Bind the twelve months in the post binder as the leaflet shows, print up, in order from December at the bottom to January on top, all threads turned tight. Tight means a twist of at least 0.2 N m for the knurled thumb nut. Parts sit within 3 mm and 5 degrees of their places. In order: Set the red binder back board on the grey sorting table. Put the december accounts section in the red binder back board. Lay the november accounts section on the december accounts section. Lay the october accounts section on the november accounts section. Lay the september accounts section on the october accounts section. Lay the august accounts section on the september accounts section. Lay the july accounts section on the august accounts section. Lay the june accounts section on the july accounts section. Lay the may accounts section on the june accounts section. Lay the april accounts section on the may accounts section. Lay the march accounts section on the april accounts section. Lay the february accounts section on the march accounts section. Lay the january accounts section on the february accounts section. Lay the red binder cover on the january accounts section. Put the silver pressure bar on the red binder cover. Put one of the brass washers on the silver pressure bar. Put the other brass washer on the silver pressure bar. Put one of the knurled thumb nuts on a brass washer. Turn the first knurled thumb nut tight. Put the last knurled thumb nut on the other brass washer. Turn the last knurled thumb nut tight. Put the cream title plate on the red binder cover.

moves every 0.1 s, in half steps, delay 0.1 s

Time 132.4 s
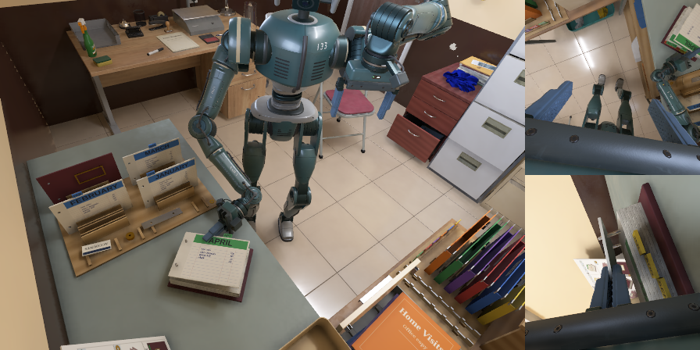C547 R472704367437510423514599501003e461664457 L568602401499600500400499496110e617561456

hold
R501498496
R503500497
R504500499
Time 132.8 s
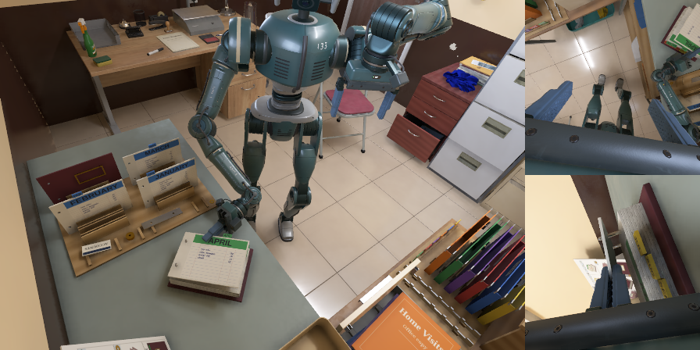C547 R472704367437510423514599501003e461664457 L568602401499600500400499496110e617561456

hold
R504500501
R502506501
R501510502
R501510502
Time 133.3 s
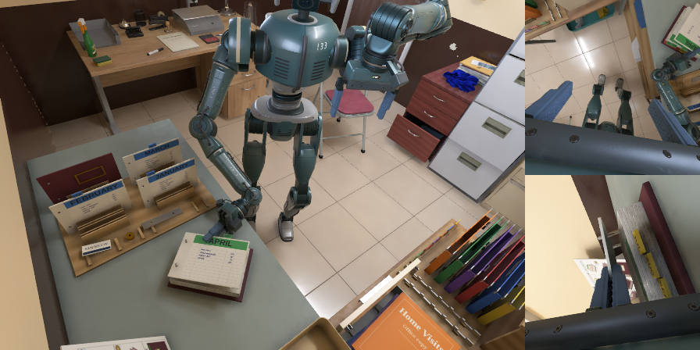C547 R472705367436509423514599500003e461664456 L568602401499600500400499496110e617561456

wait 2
R501508502
hold
R502504501
R504500501
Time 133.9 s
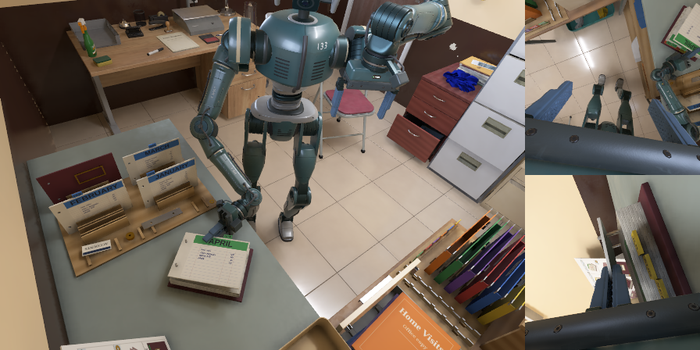C547 R472705367436508423513599500003e462665457 L568602401499600500400499496110e617561456

R505498503
R504500505
R502500506
R499500504
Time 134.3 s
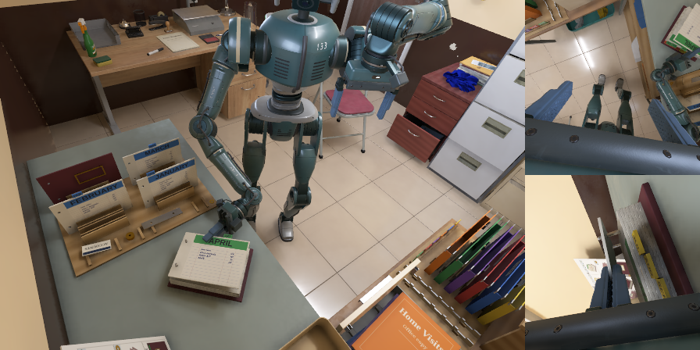C547 R472705367436509423514599500003e461665457 L568602401499600500400499496110e617561456

R498502501
R498502499
hold
R499498496
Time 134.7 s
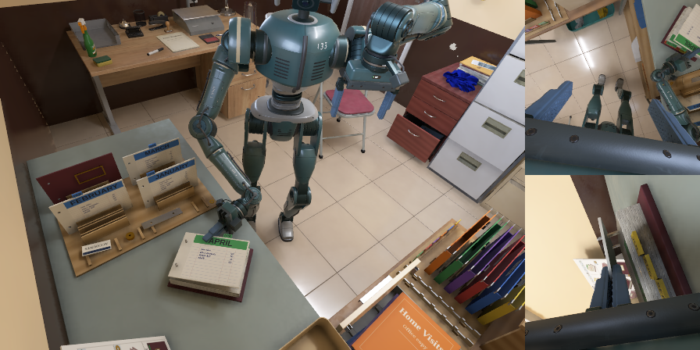C547 R472705367437510423514599501003e461665457 L568602401499600500400499496110e617561456

R503498495
R505498496
R506498498
R504500501
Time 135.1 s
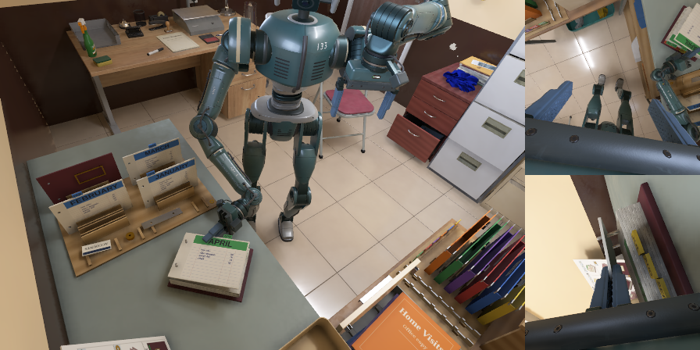C547 R472705367436510424514599501003e462665456 L568602401499600500400499496110e617561456

R503504503
R501508502
hold
hold
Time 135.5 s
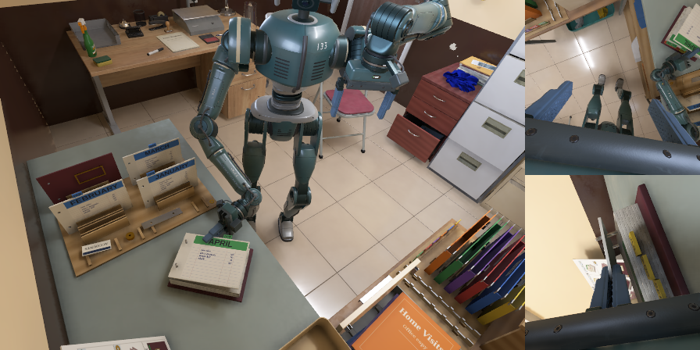C547 R472706367436509423514599501003e462665457 L568602401499600500400499496110e617561456

hold
R502500501500500500517
hold
hold
hold
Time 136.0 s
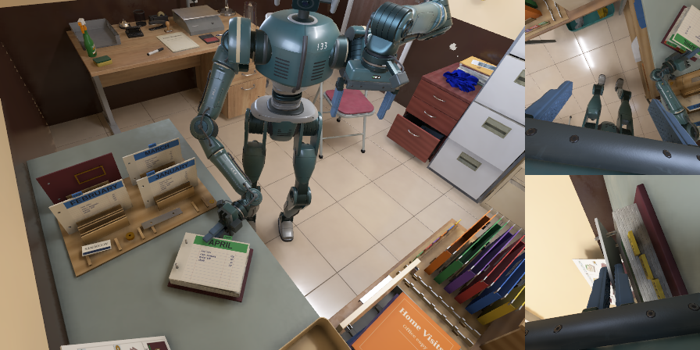C547 R473706367436510423514599501013e462665457 L568602401499600500400499496110e617561456

hold
hold
R510500507
R533498522
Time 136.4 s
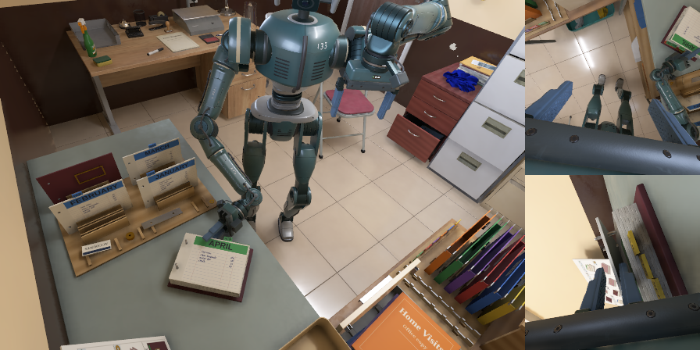C547 R473706367436510423514599501020e462665457 L568602401499600500400499496110e617561456

R554496535
R564494542
R547484534505494505500
R512466520516484512500e454482500
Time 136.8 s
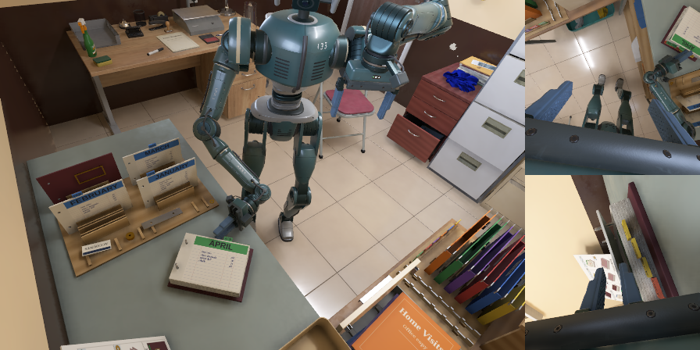C547 R482705373437510423514599501020e465667458 L568602401499600500400499496110e617561456

R470452513526478520500e409458503
R443444518538474525500
R427442529545472527500
R417440536547474526500
